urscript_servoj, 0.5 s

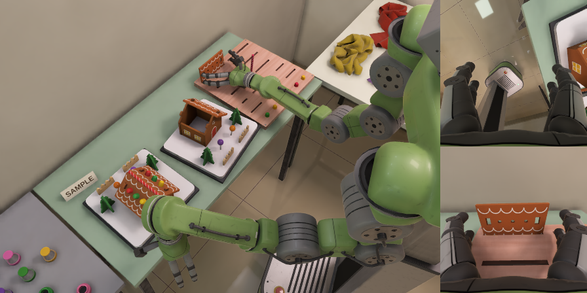R joints 25 -8 33 59 62 -11 32, 664 -431 49, 94 -29 -18, -29 -96 0, 126, tips 18 -83 141, 18 83 141, -18 83 141, -18 -83 141. L joints 20 -19 89 47 110 159 -133, 460 337 136, 0 0 -100, 74 -67 0, 126, tips 18 74 147, 18 -74 147, -18 -74 147, -18 74 147. Torso joints 719. Base. Camera 236 586 1100, 21 -52 -83, -92 -38 0
servoj([0.4368, -0.1341, 0.5765, 1.0274, 1.0796, -0.1865, 0.5624]) # right
rq_move(0) # right
set_thumb([0.018, -0.083, 0.141]) # right
set_index([0.018, 0.083, 0.141]) # right
set_middle([-0.018, 0.083, 0.141]) # right
set_ring([-0.018, -0.083, 0.141]) # right
servoj([0.3548, -0.3365, 1.5523, 0.8239, 1.9221, 2.7829, -2.3137]) # left
rq_move(0) # left
set_thumb([0.018, 0.074, 0.147]) # left
set_index([0.018, -0.074, 0.147]) # left
set_middle([-0.018, -0.074, 0.147]) # left
set_ring([-0.018, 0.074, 0.147]) # left
set_torso([0.719])
set_base([0.000, 0.000, 0.0000])

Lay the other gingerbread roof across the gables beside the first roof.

servoj([0.4247, 0.0205, 0.4139, 1.0236, 1.1579, -0.1637, 0.4767]) # right
set_thumb([0.018, -0.084, 0.142]) # right
set_middle([-0.018, 0.084, 0.140]) # right
servoj([0.3557, -0.3398, 1.5548, 0.8252, 1.9221, 2.7833, -2.3148]) # left
set_base([0.000, 0.000, 0.0002])
